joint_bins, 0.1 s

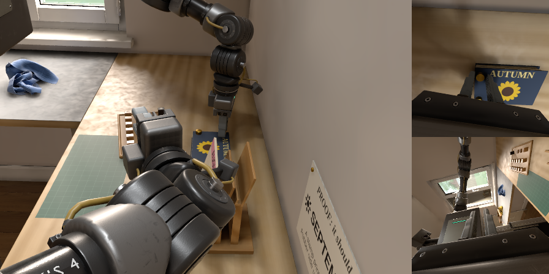R joints 61 50 -85 107 -22 53 -39, 392 -99 317, -40 92 0, 0 0 -100, 16. L joints 64 36 -84 71 -73 -16 112, 544 336 42, 0 0 -100, -17 -99 0, 26. Torso joints 813. Base. Camera 484 -581 602, 1 84 -54, 100 1 4

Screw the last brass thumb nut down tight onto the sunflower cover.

128 128 128 128 128 128 128 37 124 128 137 126 124 124 164 60 128 128 128 128
